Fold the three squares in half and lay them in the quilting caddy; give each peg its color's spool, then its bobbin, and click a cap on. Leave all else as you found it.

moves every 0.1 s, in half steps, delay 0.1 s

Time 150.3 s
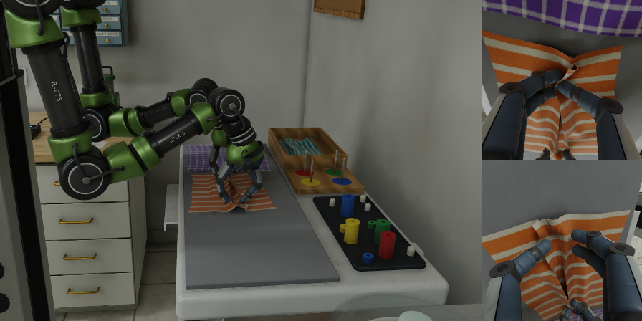C521 R502622517480598498403480488026t500478646i512521646m488521647e422594484 L496624559497600499599503512000t500504640i512491645m488490645e403595585

hold
R492506500
R488506499
R482506497
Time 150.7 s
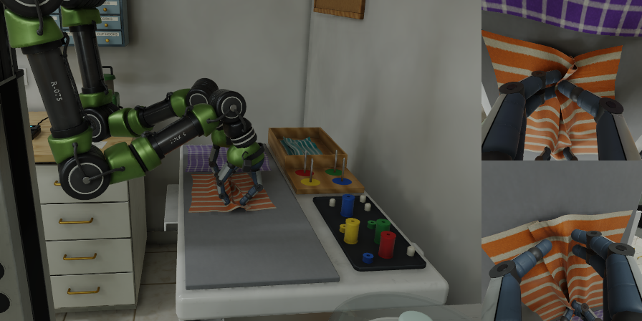C521 R502623517480598498403480488026t500478645i512521646m488521647e422594484 L496624559497600499599503512000t500504640i512491645m488490645e403595585

R476506497
R472506496t500502500
R470506496
R470506496498500504500t500503500
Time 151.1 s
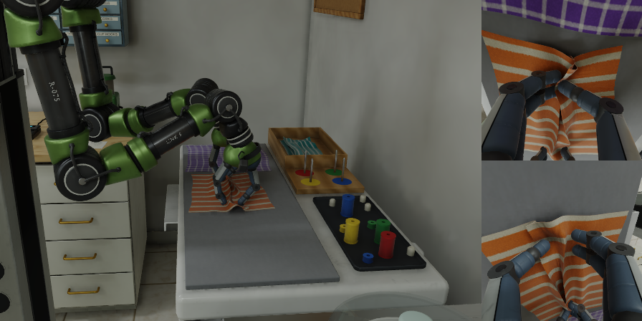C521 R500623517481598498403480488028t500476646i512521646m488521647e420595484 L496624559497600499599503512000t500504640i512491645m488490645e403595585

R472506495t500504500
R476506497
R480506497500500502500
R484506497500500496500t500504499
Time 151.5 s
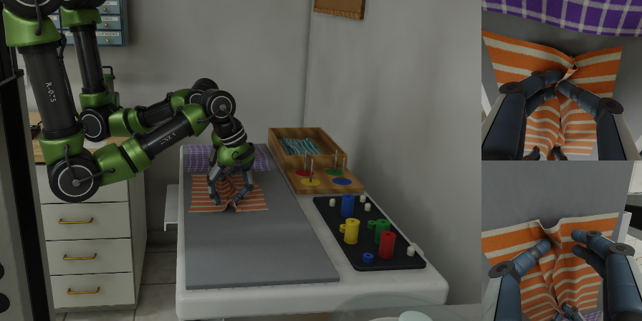C521 R497623516480598498403480488027t500477646i512521646m488521647e417595482 L496624559497600499599503512000t500504640i512491645m488490645e403595585

R486504497501500490500
R490504497501500484500
R492504500503500480500
R494502500503500480500
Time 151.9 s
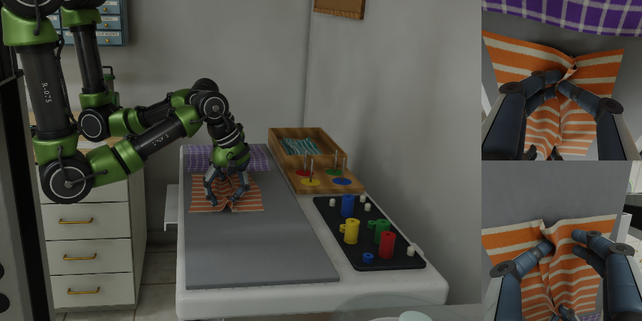C521 R495623516486599498402486488024t500479645i512521646m488521647e411596480 L496624559497600499599503512000t500504640i512491645m488490645e403595585

R496502500503500482500
R498502500501500488500
Rt500498500
Rt500498501
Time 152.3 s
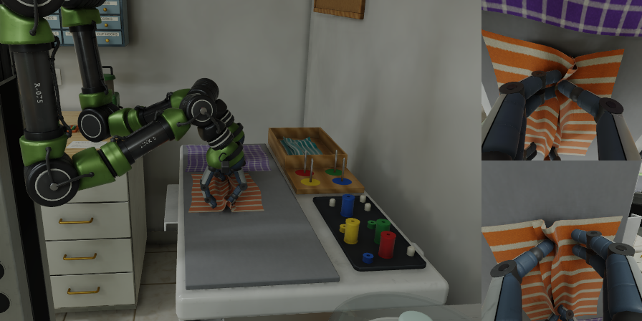C521 R495624516495600499401495487023t500480645i512521646m488521647e407596478 L495624559497600499599503512000t500504640i512491645m488490645e403595585

R498498500500500498500t500497501 Lt500479487
Rt500497501
R498500500
hold
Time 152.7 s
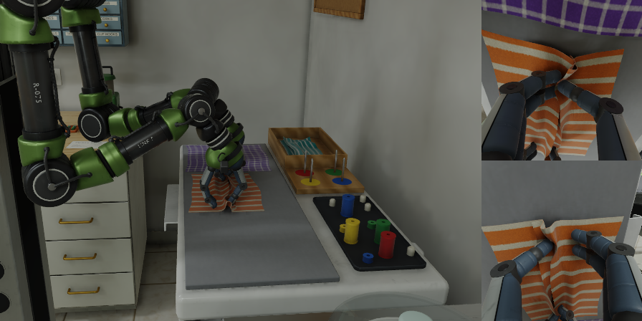C521 R495624516496600499401496488025t500479645i512521646m488521647e406596478 L496624559497600499599503512000t500504640i512491645m488490645e403595585

Rt500498500
R500498500t500496500i500502500m500501500
R502492500
R506486502t500494501i500504500m500503500
R512478503t500497500m500503500
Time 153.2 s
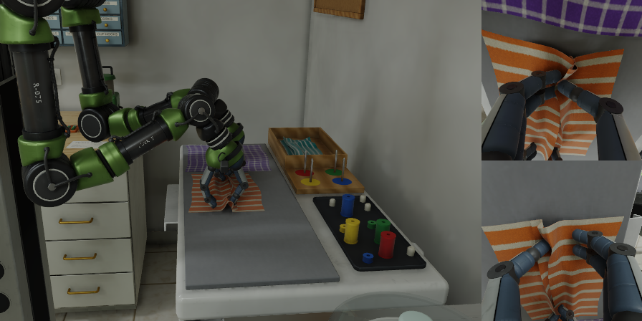C521 R495623516497600499401496488030t500475645i512522646m488522647e406596478 L496624559497600499599503512000t500504640i512491645m488490645e403595585

R516476509i500503500m500504500
R519474515i500502500
R519480525t500499500i500502500m500503500
R516484533i500502500
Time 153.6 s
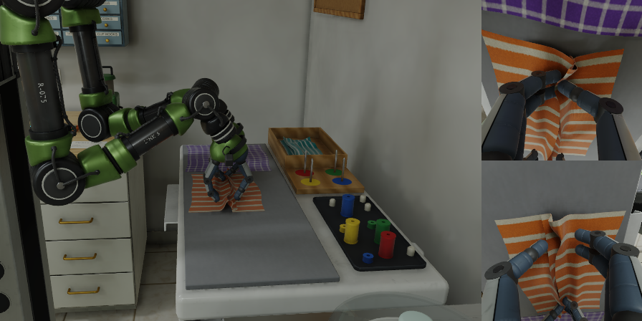C521 R498620517497600499401497488036t500473645i512525647m488526647e410596479 L496624559497600499599503512000t500504640i512491645m488490645e403595585

R510492541
R506498542
R500506538
R498514528
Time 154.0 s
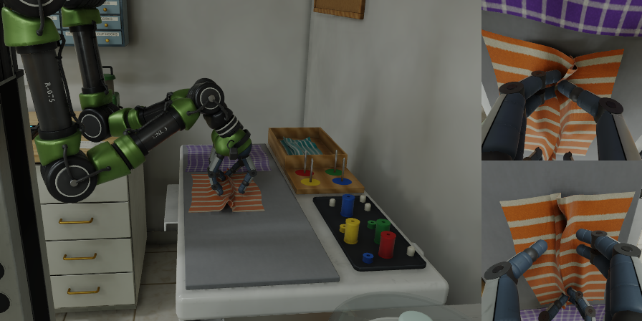C521 R500619525497600499401496488038t500472646i512527647m488527647e415595483 L496624559497600499599503512000t500504640i512491645m488490645e403595585

R497520518
R498522508
R498522502
R498516500
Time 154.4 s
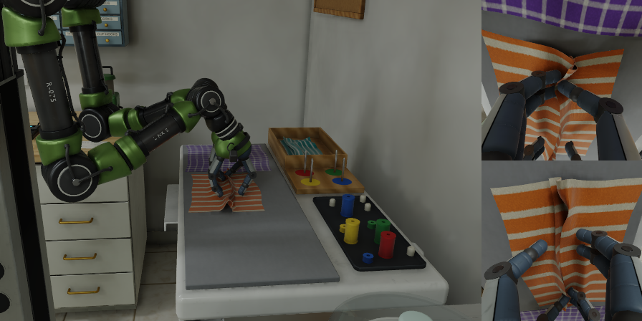C521 R499622527496600499401496488038t500472646i512527647m488527647e415595483 L496624559497600499599503512000t500504640i512491645m488490645e403595585

R498510500
R498506500
hold
hold
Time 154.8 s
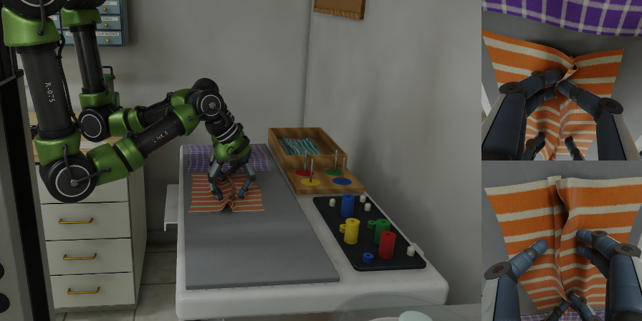C521 R499624527497600499401497488038t500472646i512527647m488527647e414595482 L496624559497600499599503512000t500504640i512491645m488490645e403595585

hold
Rt500501500
Rt500506499i500496499m500496499
Rt500502500i500498500m500498500
Rt500507498i500494499m500494499
Rt500501500i500498500m500498500
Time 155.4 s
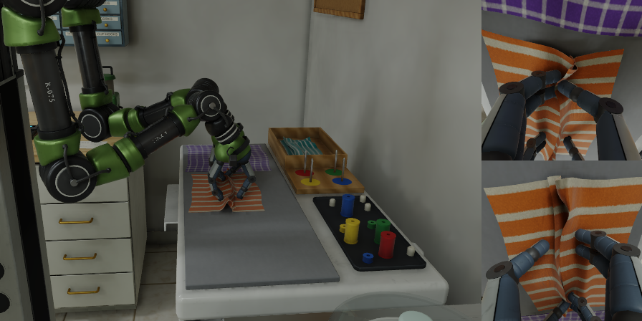C521 R499624527497600499401497488033t500475645i512525646m488525646e414595482 L496624559497600499599503512000t500504640i512491645m488490645e403595585

R498500500t500505499i500497499m500497499
Rt500511497i500492498m500492498
R496500500t500501500i500499500m500499500
Rt500510497i500491498m500491498
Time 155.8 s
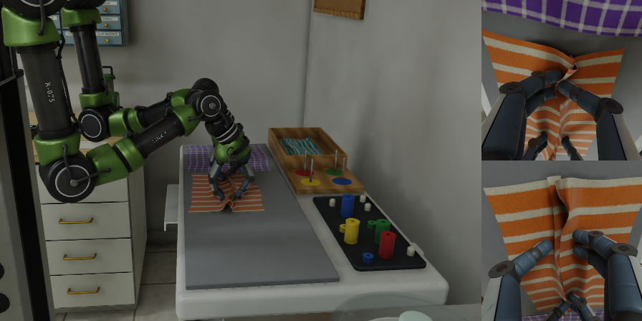C521 R499624527497600499401497488023t500481644i512521645m488521645e414595482 L496624559497600499599503512000t500504640i512491645m488490645e403595585

Rt500495503i500501502m500501502
Rt500501500i500499500m500499500
Rt500504499i500497499m500497499
Rt500510497i500493498m500493498
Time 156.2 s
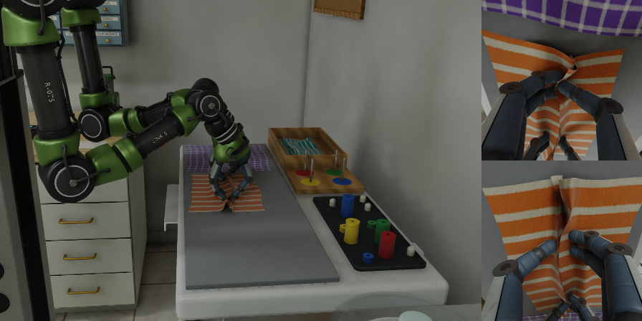C521 R499624527497600499401497488018t500483644i512518646m488518646e414595482 L496624559497600499599503512000t500504640i512491645m488490645e403595585

Rt500513495i500491497m500490497
Rt500513495i500489497m500489497
R496500500t500515492i500487495m500487495
Rt500515492i500485494m500487495
